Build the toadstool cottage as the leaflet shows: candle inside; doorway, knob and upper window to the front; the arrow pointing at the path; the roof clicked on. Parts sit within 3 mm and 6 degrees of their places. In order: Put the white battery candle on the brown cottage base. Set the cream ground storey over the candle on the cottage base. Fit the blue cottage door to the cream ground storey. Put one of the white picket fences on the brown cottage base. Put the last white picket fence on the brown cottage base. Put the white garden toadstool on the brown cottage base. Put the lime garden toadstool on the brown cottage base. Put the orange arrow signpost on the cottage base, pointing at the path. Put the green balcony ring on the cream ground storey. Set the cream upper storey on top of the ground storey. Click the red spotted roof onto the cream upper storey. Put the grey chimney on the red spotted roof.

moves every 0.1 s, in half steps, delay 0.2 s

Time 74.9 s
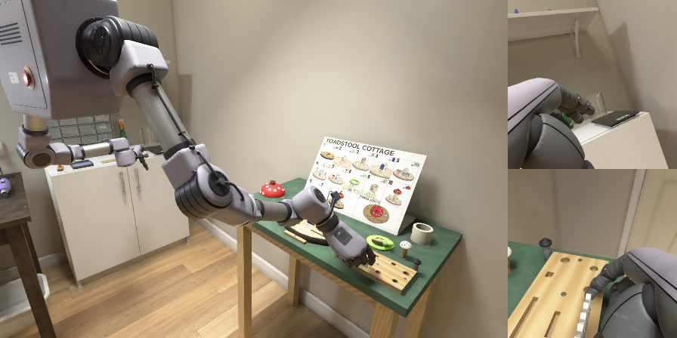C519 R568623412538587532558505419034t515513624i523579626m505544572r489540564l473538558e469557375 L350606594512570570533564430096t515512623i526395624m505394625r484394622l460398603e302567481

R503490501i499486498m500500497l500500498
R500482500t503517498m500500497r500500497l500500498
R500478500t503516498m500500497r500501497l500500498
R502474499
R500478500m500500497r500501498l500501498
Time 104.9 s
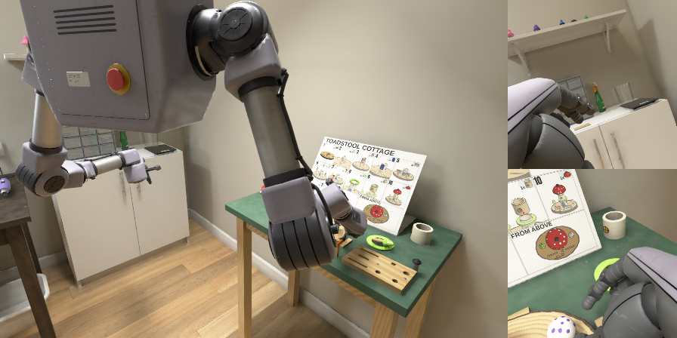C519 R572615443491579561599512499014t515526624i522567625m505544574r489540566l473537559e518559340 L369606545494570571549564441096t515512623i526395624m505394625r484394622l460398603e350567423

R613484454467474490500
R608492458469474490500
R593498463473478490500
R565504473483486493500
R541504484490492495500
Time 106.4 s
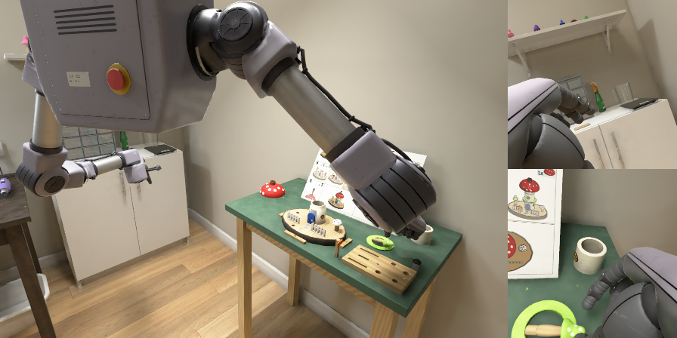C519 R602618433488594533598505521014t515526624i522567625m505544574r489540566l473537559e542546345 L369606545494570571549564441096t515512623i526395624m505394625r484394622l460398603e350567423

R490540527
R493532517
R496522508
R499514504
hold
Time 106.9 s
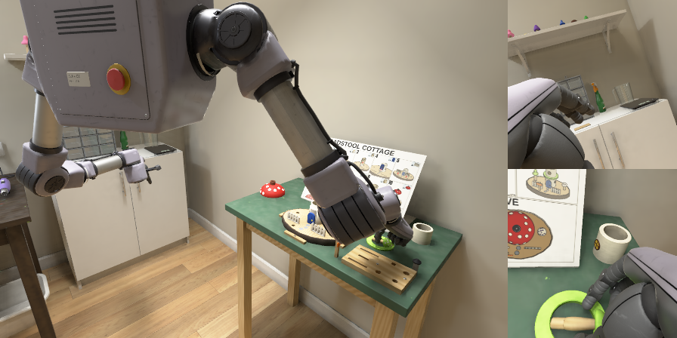C519 R600628439488594533598505521014t515526624i522567625m505544574r489540566l473537559e535557355 L369606545494570571549564441096t515512623i526395624m505394625r484394622l460398603e350567423

R500502500
hold
hold
Rt500501500
Rt500504500i500497500
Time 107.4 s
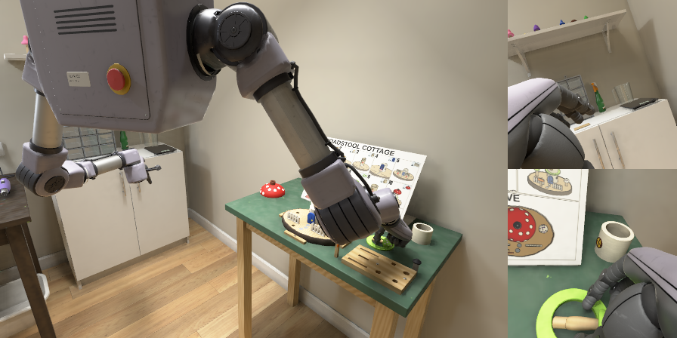C519 R600628439488594533598505521014t515526624i522567625m505544574r489540566l473537559e534557355 L369606545494570571549564441096t515512623i526395624m505394625r484394622l460398603e350567423

Rt500505500i500496500
hold
Rt500505500i500496500
Rt499504500i499496500
Rt499504500
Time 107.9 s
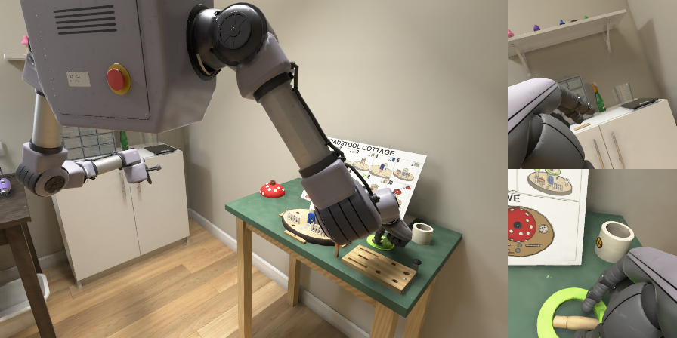C519 R600628439488594533598505521008t516530624i522563625m505544574r489540566l473537559e534557355 L369606545494570571549564441096t515512623i526395624m505394625r484394622l460398603e350567423

Rt499504500i499496500
Rt500504500i500496500
Rt500501500i500499500
Rt501504498i500496498m500500499r500500499l500500499
Rt501509497i499492497m500500497r500500497l500500497
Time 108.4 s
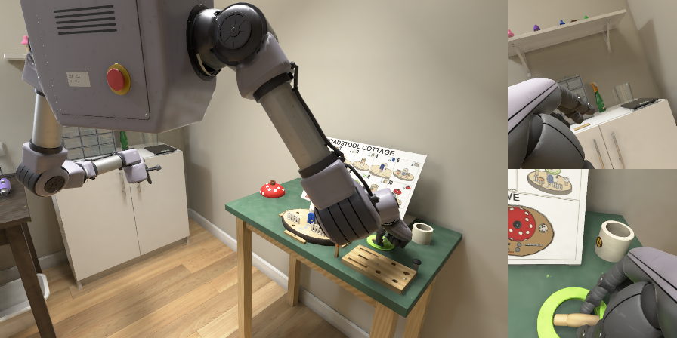C519 R600628439488594533598505520002t515534625i521559626m505544574r489540566l473537559e534558355 L369606545494570571549564441096t515512623i526395624m505394625r484394622l460398603e350567423

hold
R500498500m500500497r500500497
R500494500m500500497r500500497l500500498
R500488500t502507498m500500497l500500498
R500482500m500500497r500500497l500500498
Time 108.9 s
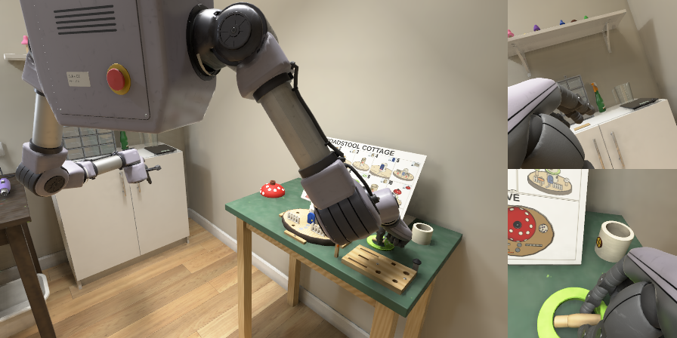C519 R600628439488594533598505520000t514536624i521558625m505544570r489540562l473537556e534557355 L369606545494570571549564441096t515512623i526395624m505394625r484394622l460398603e350567423

R500478500m500500497r500501497l500500498
R500476500
R500478500m500500497r500501498l500501498
R500484500
R500492500m500500497r500501498l500501498
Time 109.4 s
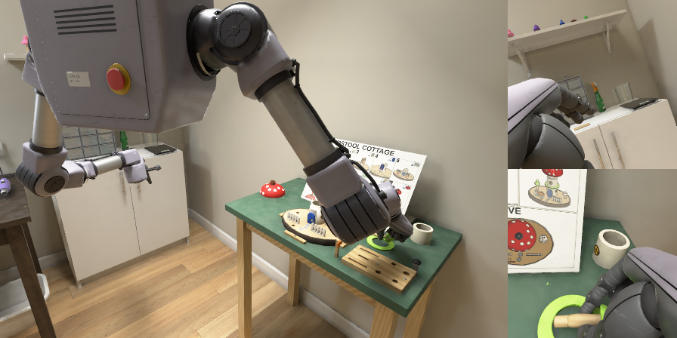C519 R600623439488594533598505520001t514535624i521558625m505544566r488541558l473538553e537555352 L369606545494570571549564441096t515512623i526395624m505394625r484394622l460398603e350567423

R500496500
hold
Rt503507498m500501499r500501499l500501499
hold
R495490504497498499500
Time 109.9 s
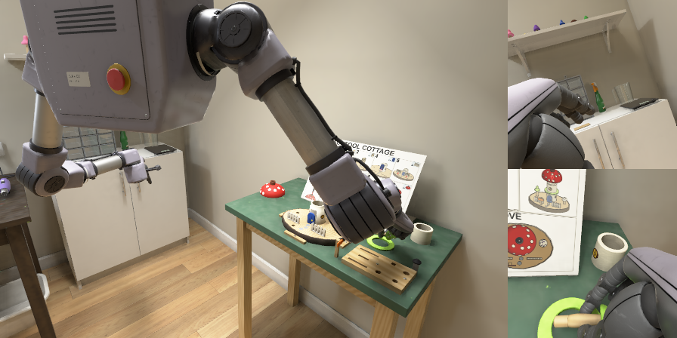C519 R600621439488594533598505520001t514535624i521558625m505544563r488542556l473539551e537554351 L369606545494570571549564441096t515512623i526395624m505394625r484394622l460398603e350567423

R491478510495494498500
R479460518492482494500
R467448526486470490500
R455438535480458486500
R447436544476448481500
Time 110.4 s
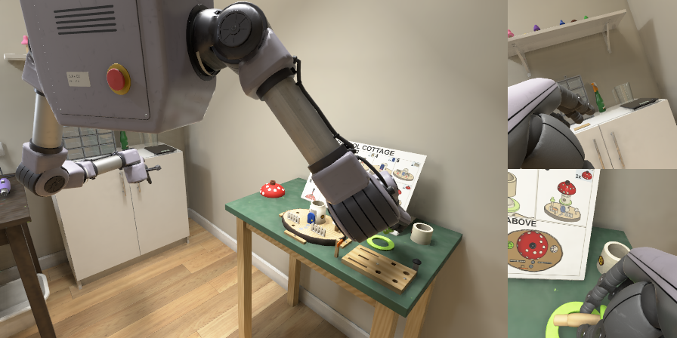C519 R596614442489596525595503531001t515535624i521558625m505545562r488543555l472540551e539552350 L369606545494570571549564441096t515512623i526395624m505394625r484394622l460398603e350567423

R442442546477442476500
R438450547478440474500
R437460543481438471500
R439466543485438469500
R438472541491440467500
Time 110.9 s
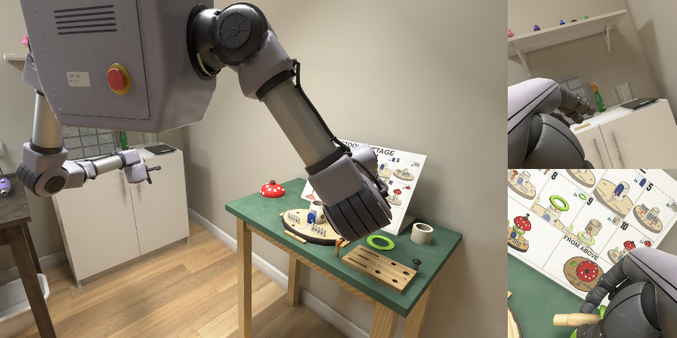C519 R582601453504600504568495573001t515535624i521558625m505545562r488543555l472540551e536557355 L369606545494570571549564441096t515512623i526395624m505394625r484394622l460398603e350567423

R438474541495440466500
R438480541498438465500
R439484538500438464500
R439490538505438465500
R438496536510440467500
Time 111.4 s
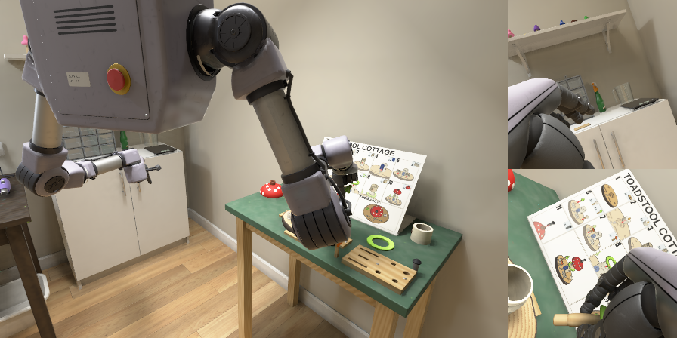C519 R567594463532594508518486597001t515535624i521558625m505545562r488543555l472540551e522566361 L369606545494570571549564441096t515512623i526395624m505394625r484394622l460398603e350567423

R440502536514440468500
R440508534517438469500
R443516532520440472500
R447524531522442478500
R449536530523446481500
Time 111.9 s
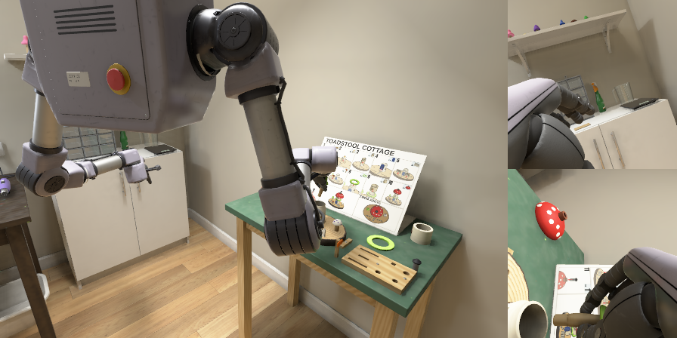C519 R553594474546580539461478590001t515535624i521558625m505545562r488543555l472540551e511569360 L369606545494570571549564441096t515512623i526395624m505394625r484394622l460398603e350567423

R453544529522450484500
R460554526519462489500
R465564523514470493500
R471566519509480497500
R477558514506486498500
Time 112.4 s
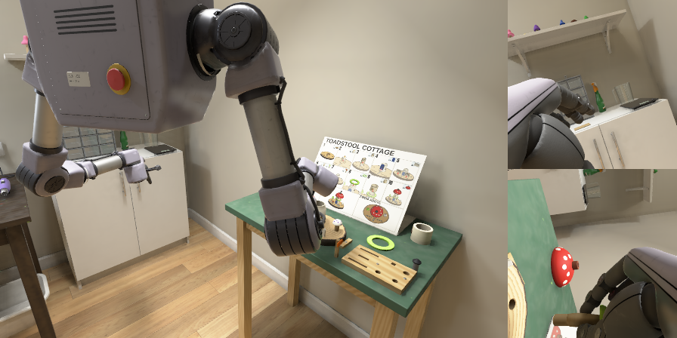C519 R541605482536564568428473564001t515535624i521558625m505545562r488543555l472540551e512569361 L369606545494570571549564441096t515512623i526395624m505394625r484394622l460398603e350567423

R487544506
R496528501
R500514500
hold
hold
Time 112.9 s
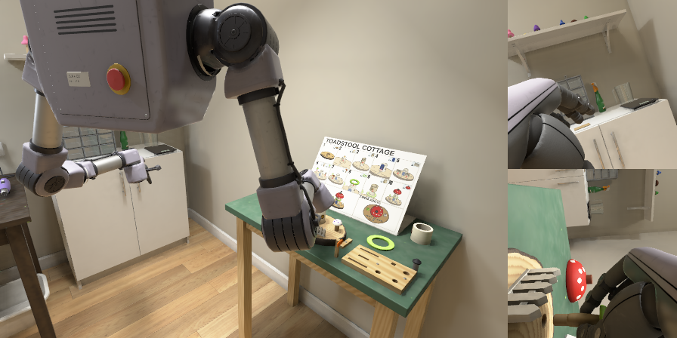C519 R538615485533562571424472559001t515535624i521558625m505545562r488543555l472540551e511570365 L369606545494570571549564441096t515512623i526395624m505394625r484394622l460398603e350567423

R500502500
R498504501499500498500t500507498i499492497l500501500
R499508503499498496500
R497510503498498494500
R499512503
R498512501499500498500
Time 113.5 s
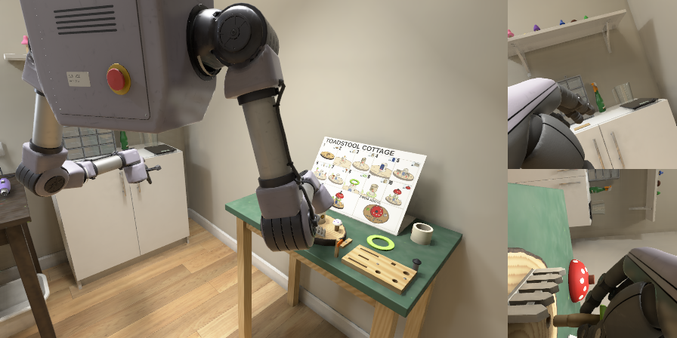C519 R537616485533562571423474558001t514535624i521558625m505545562r488543555l472540551e510570366 L369606545494570571549564441096t515512623i526395624m505394625r484394622l460398603e350567423

R500512500t503507498
R500508500
hold
hold
hold
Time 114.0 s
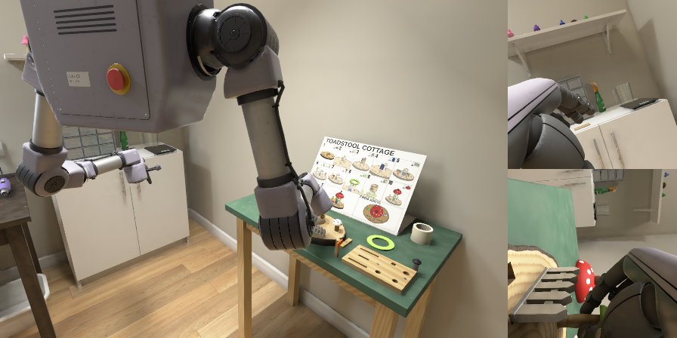C519 R537619485534562571423475558001t514535624i521558625m505545562r488543555l472540551e510571367 L369606545494570571549564441096t515512623i526395624m505394625r484394622l460398603e350567423

R500504500
R500508500
R500510500
R500510500
hold
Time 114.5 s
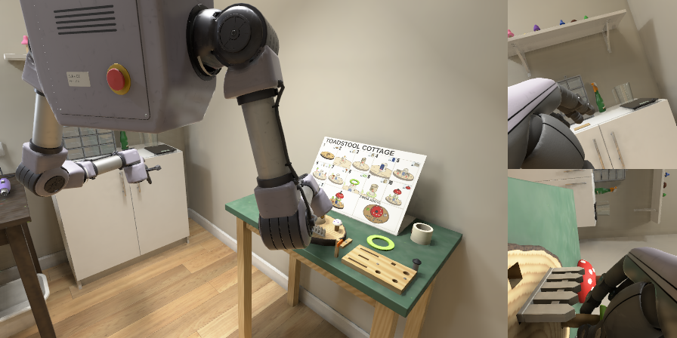C519 R537620485534562571423475559001t514535624i521558625m505545562r488543555l472540551e510571367 L369606545494570571549564441096t515512623i526395624m505394625r484394622l460398603e350567423

hold
hold
Rt501504499i499496499
Rt501500500i500499500
Rt500499500i500501500
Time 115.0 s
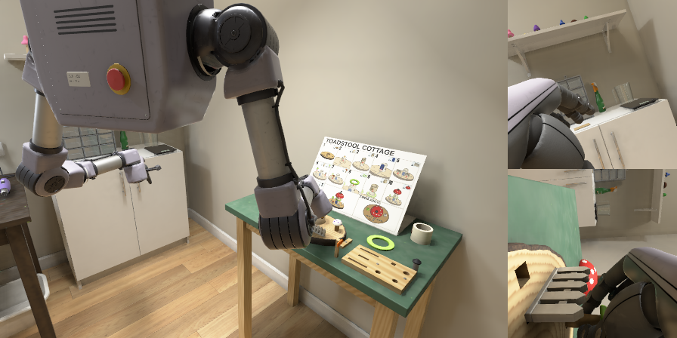C519 R537621485534562571423475559001t514535624i521558625m505545562r488543555l472540551e510571367 L369606545494570571549564441096t515512623i526395624m505394625r484394622l460398603e350567423

hold
Rt500499500i500501500
Rt500499500i500501500
Rt500494500i500505500m500500501
Rt501495500m500499505r500498505l500499504
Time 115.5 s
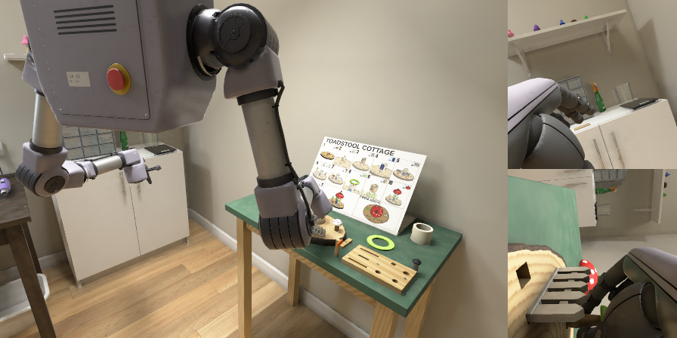C519 R537621485534562571423475559004t514533624i522560625m505545562r488543555l472540551e510571367 L369606545494570571549564441096t515512623i526395624m505394625r484394622l460398603e350567423

Rm500499506r500497506
Ri500502500m500500506r500497507l500499504
Rm500500506r500499506l500499504
Rm500500506l500499504
Rl500499504
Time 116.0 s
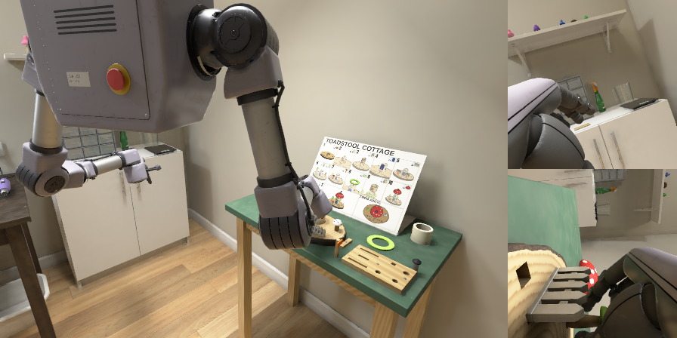C519 R537621485534562571423475559011t515528624i522564625m505544570r489539563l473539556e510571367 L369606545494570571549564441096t515512623i526395624m505394625r484394622l460398603e350567423

Rr500500501l500499502
Rr500500501l500499501
R499500498t500497500i500503500
R499498496
R497494492t500497500
R496488489
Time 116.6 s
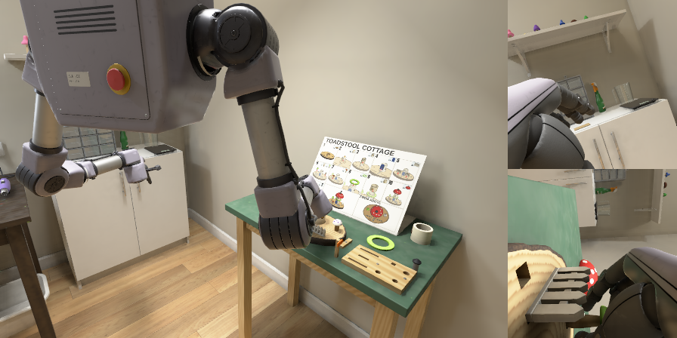C519 R537621485534562571423475559013t515527624i522566625m505544574r489540566l473538559e510571367 L369606545494570571549564441096t515512623i526395624m505394625r484394622l460398603e350567423

R492482484
R490476478
R491466474498500501500
R498454469494500502500
R509446465487502506500
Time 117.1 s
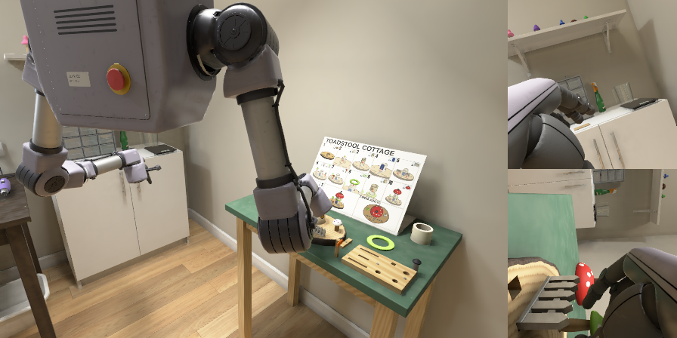C519 R535617481534562571423475559016t515525624i522568625m505544574r489540566l473537559e509570361 L369606545494570571549564441096t515512623i526395624m505394625r484394622l460398603e350567423

R522438461477504512500
R535442456462506519500
R549450451452508525500
R559464445443510532500
R564476442438510536500
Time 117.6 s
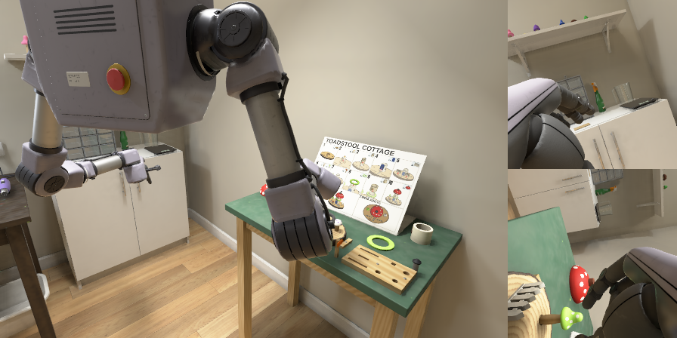C519 R540603470528578556427480565016t515525624i522568625m505544574r489540566l473537559e523562352 L369606545494570571549564441096t515512623i526395624m505394625r484394622l460398603e350567423

R568490438435510539500
R568500438436510541500
R569508438437510545500
R571516435440510546500
R565520437446510544500
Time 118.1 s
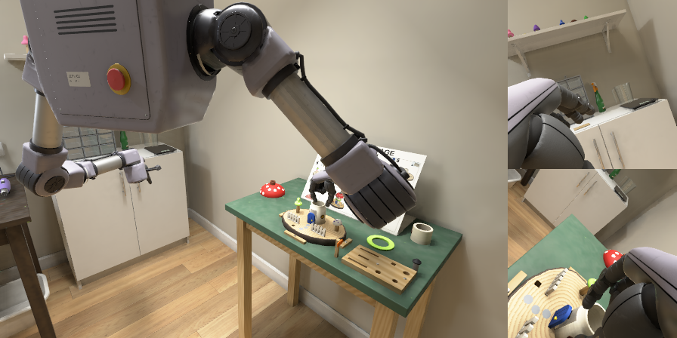C519 R555601453500600505437496578016t515525624i522568625m505544574r489540566l473537559e551544357 L369606545494570571549564441096t515512623i526395624m505394625r484394622l460398603e350567423

R560522441454508539500
R547520452464506531500
R532516465477504521500
R516512480487502511500
hold
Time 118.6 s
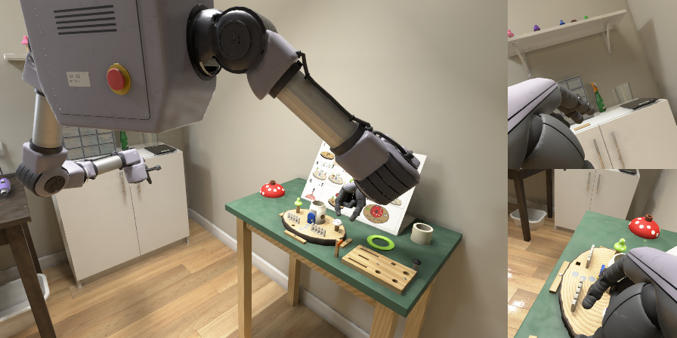C519 R568605436466589468443508582016t515525624i522568625m505544574r489540566l473537559e554544370 L369606545494570571549564441096t515512623i526395624m505394625r484394622l460398603e350567423

hold
hold
R500500500
R497504497
R491510493
R482520485500502500500
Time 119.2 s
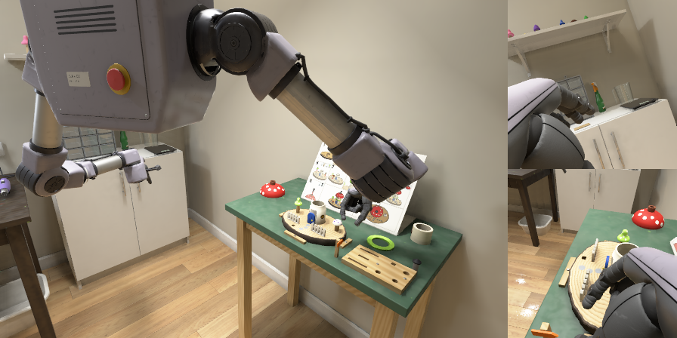C519 R570606435464587465443509582016t515525624i522568625m505544574r489540566l473537559e554545372 L369606545494570571549564441096t515512623i526395624m505394625r484394622l460398603e350567423

R473530478500504500500
R467538471500506500500
R464544470
R470542474
R479532482500502500500
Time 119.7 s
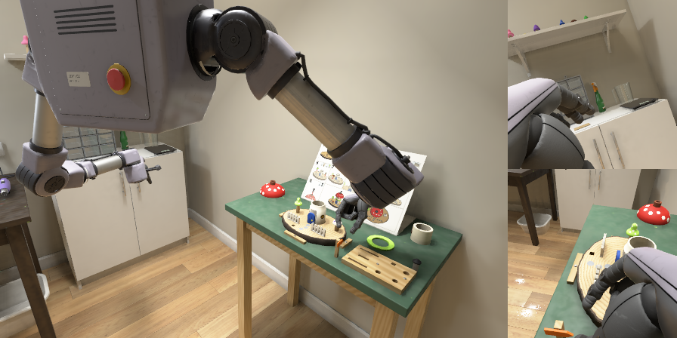C519 R563612430463587466445509583016t515525624i522568625m505544574r489540566l473537559e551546364 L369606545494570571549564441096t515512623i526395624m505394625r484394622l460398603e350567423

R488522489
R493514492
R497510497
R497504499
hold
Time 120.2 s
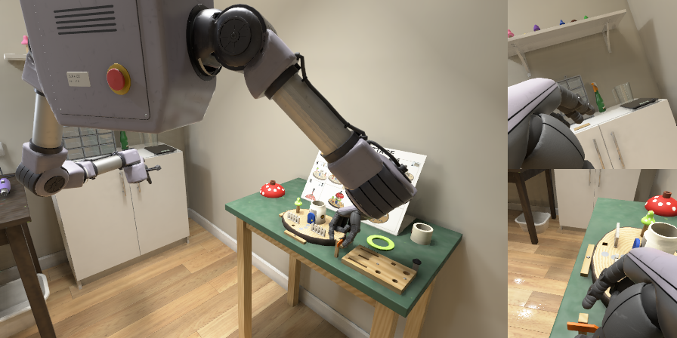C519 R559619426463587467446509584016t515525624i522568625m505544574r489540566l473537559e549548362 L369606545494570571549564441096t515512623i526395624m505394625r484394622l460398603e350567423

hold
hold
Rt500504500i500497500
Rt500505500i499496500
Rt500505500
Rt500505500i499496500
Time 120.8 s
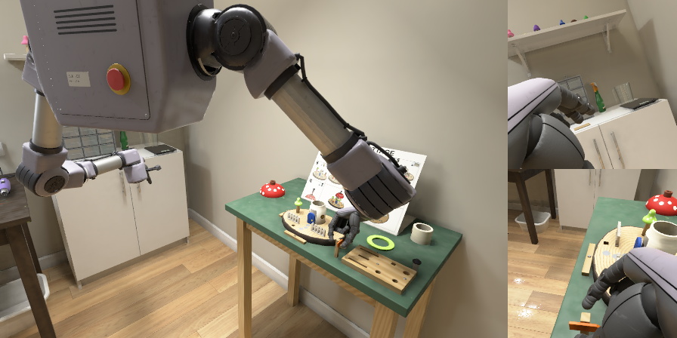C519 R559619426463587467446509584012t515528624i522565625m505544574r489540566l473537559e549548362 L369606545494570571549564441096t515512623i526395624m505394625r484394622l460398603e350567423

Rt500504500i499496500
Rt500504500i499496500
Rt500504500i499495500
Rt500504500i499495500
Rt500504500i499495500
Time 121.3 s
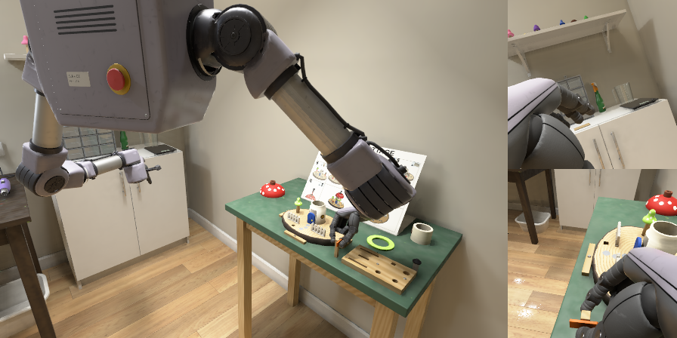C519 R559619426463587467446509584003t515534624i522560626m505544574r489540566l473537559e549548362 L369606545494570571549564441096t515512623i526395624m505394625r484394622l460398603e350567423

Rt501503499i500497499
Rt501508497i499493497m500500498r500500498l500500498
Rt501510496i499491496m500500497r500500497
R500498500m500500497l500500497
R500496500t502510497i499490496m500500497r500500497
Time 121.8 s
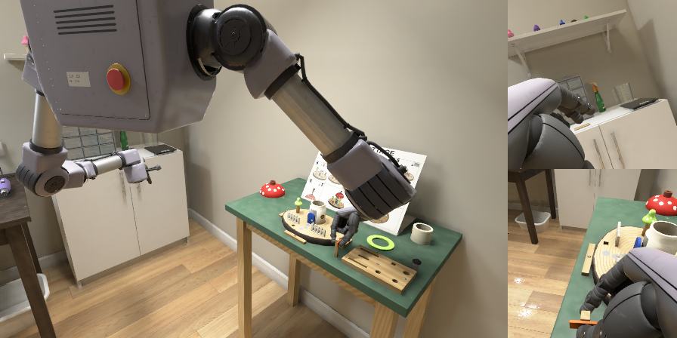C519 R559619426463587467446509584001t514535624i521558626m505544572r489540564l473538558e549548362 L369606545494570571549564441096t515512623i526395624m505394625r484394622l460398603e350567423

R500490500m500500497r500500497l500500498
R500484500m500500497l500500498
R500478500m500500497r500500497l500500498
R502474499
R500476500m500500497r500501497l500501498
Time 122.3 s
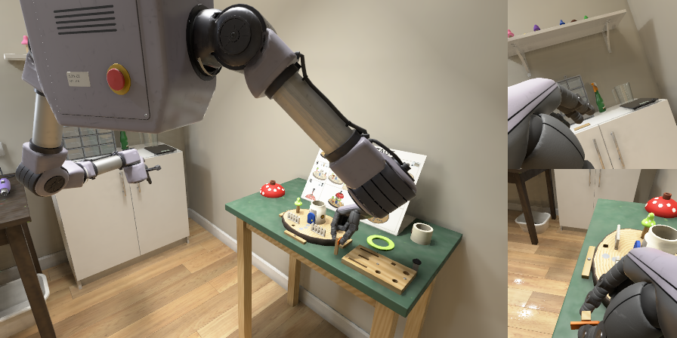C519 R559616426463587467446509584000t514535624i521557625m505544568r489540560l473537555e550546360 L369606545494570571549564441096t515512623i526395624m505394625r484394622l460398603e350567423

R500482500
R500490500501500502500t503510498m500500497r500501498l500501498
hold
hold
Rt504511497m500501499r500502499l500501499
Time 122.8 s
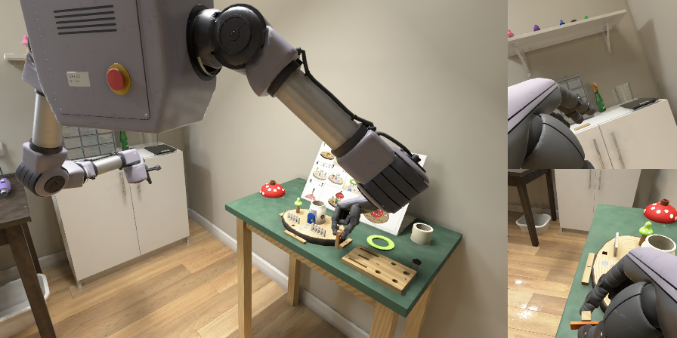C519 R559612426462587467446509584000t514535624i521557625m505544564r488541557l473539552e552543358 L369606545494570571549564441096t515512623i526395624m505394625r484394622l460398603e350567423

hold
R497496503500504500500
R494488508500510500500
R488480515500520500500
R481474524500534500500
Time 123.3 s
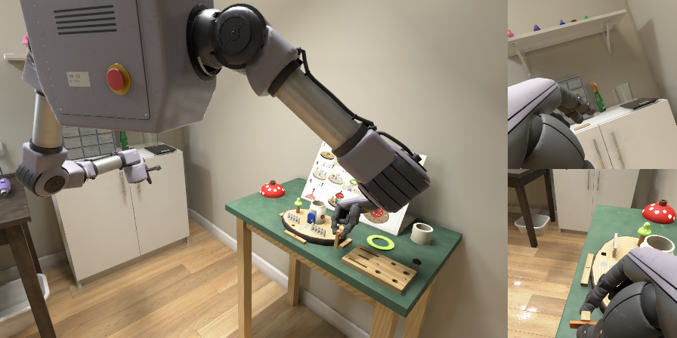C519 R558611427461587468449509585001t514535625i521557625m505545563r488543556l472540551e553542357 L369606545494570571549564441096t515512623i526395624m505394625r484394622l460398603e350567423

R473472531499550498500
R466472535499562498500
R464478536500566500500
R462482537501568502500
R464488536501566502500
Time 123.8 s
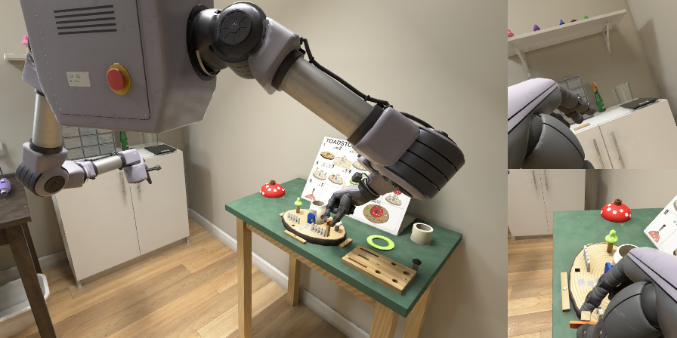C519 R551605435452587486489510599001t515535625i521557625m505545563r488543556l472540551e557530346 L369606545494570571549564441096t515512623i526395624m505394625r484394622l460398603e350567423

R462492537500564500500
R462496537502564499500
R460500537502566499500
R461504539502570499500
R458508542499574498500
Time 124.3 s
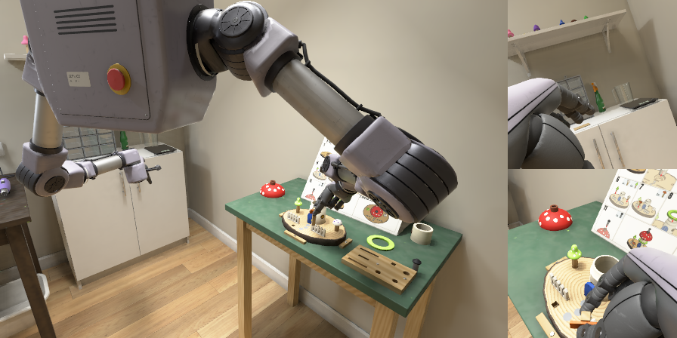C519 R542603445451586513543511590001t515535625i521557625m505545563r488543556l472540551e541542337 L369606545494570571549564441096t515512623i526395624m505394625r484394622l460398603e350567423

R456516545499572498500
R456526543500566500500
R461532539498554501500
R466536531497542499500
R476532523497526499500
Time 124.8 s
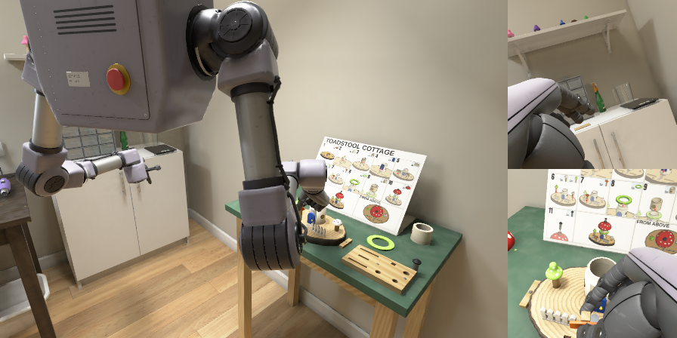C519 R533607457466586538585511552001t515535625i521557625m505545563r488543556l472540551e493569352 L369606545494570571549564441096t515512623i526395624m505394625r484394622l460398603e350567423

R488524513
R496514506
R500506500
hold
hold
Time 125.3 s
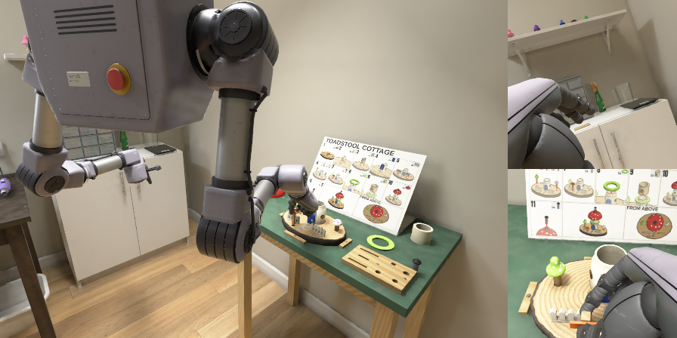C519 R530612460471587541590511542001t515535625i521557625m505545563r488543556l472540551e481571359 L369606545494570571549564441096t515512623i526395624m505394625r484394622l460398603e350567423

hold
R500502500
R500504500500498500500
R503506501500496500500
R503508501498496501500
R500510500
R498508501
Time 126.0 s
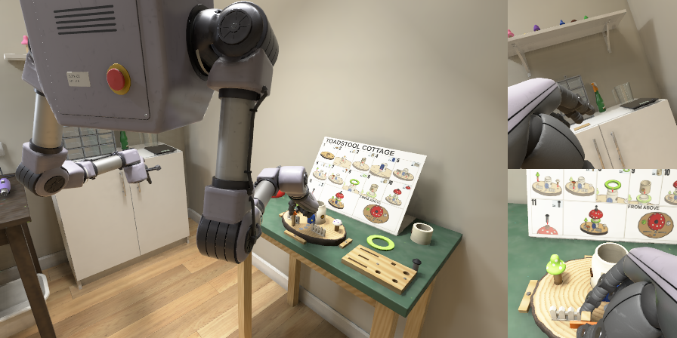C519 R530613460470587540589511543001t515535625i521557625m505545563r488543556l472540551e482571359 L369606545494570571549564441096t515512623i526395624m505394625r484394622l460398603e350567423

R500506500
hold
hold
hold
R500504500
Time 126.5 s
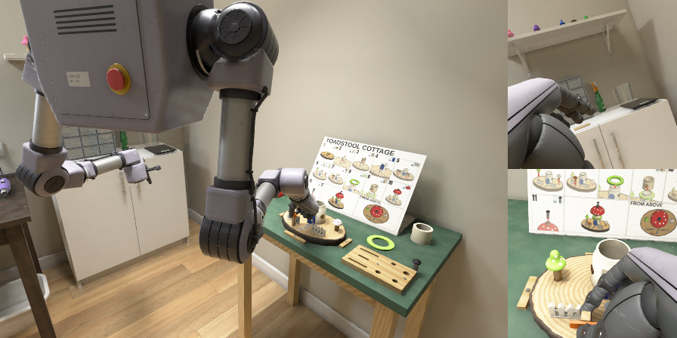C519 R530615460470587539589512544001t515535625i521557625m505545563r488543556l472540551e482571359 L369606545494570571549564441096t515512623i526395624m505394625r484394622l460398603e350567423

R500508500
R500510500
R500508500
R500506500
hold
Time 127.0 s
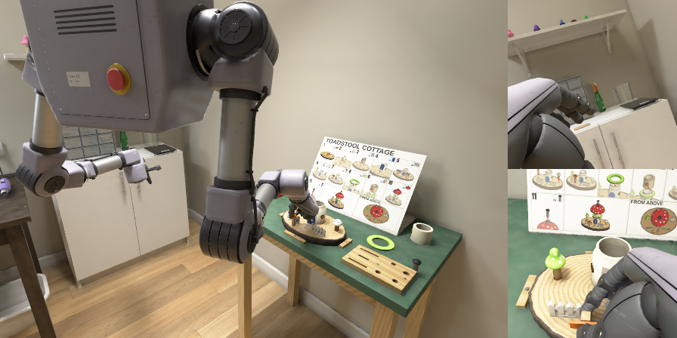C519 R530616460470587539589512544001t515535625i521557625m505545563r488543556l472540551e482571359 L369606545494570571549564441096t515512623i526395624m505394625r484394622l460398603e350567423

hold
Rt502508497i500493498l500501500
Rt501503499i500498499l500501500
Rt500499500i500501500l500499500
Rl500499500
Rt500499500
Rt500499500i500501500
Rt500497500i500503500
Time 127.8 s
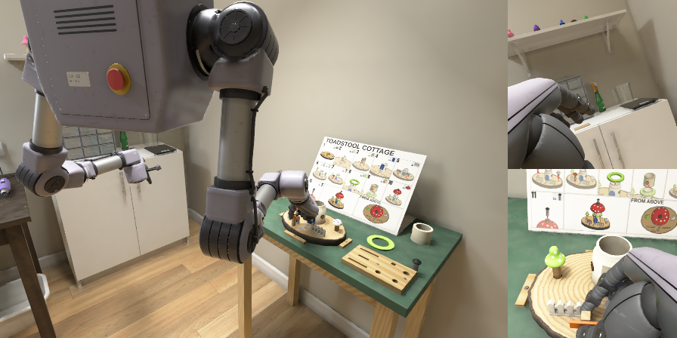C519 R530617460470587539589512544004t515534625i521559625m505545563r488543556l472539551e482571359 L369606545494570571549564441096t515512623i526395624m505394625r484394622l460398603e350567423

Rt501493500i501507500m500499503r500499503l500499502
Rm500499506r500499505l500499504
Rt500496500r500499505l500499505
Rm500500506r500499505l500499505
Rm500500506r500499505l500499504
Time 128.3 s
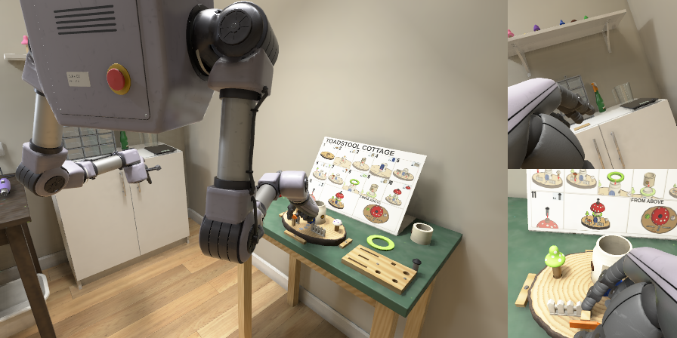C519 R530617460470587539589512544013t515527625i522566625m505544568r488542560l473538555e482571359 L369606545494570571549564441096t515512623i526395624m505394625r484394622l460398603e350567423

Rr500499504l500500503
R499496498r500499503
R501490497l500500501
R502478495
R506468494
